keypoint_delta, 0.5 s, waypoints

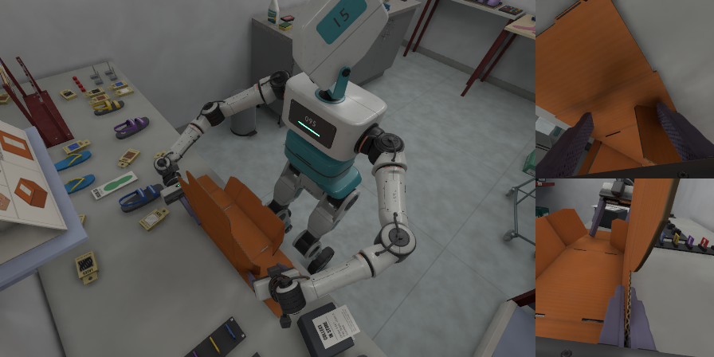R -196 864 519, 61 32 -72, -76 1 -64, 3. L 44 882 343, -20 81 55, -94 -1 -34, 91. Base. Camera 1730, 5 76 65, 100 -6 0

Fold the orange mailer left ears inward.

R500502500494501495500500501 L509489530479499463467499511 B500500500
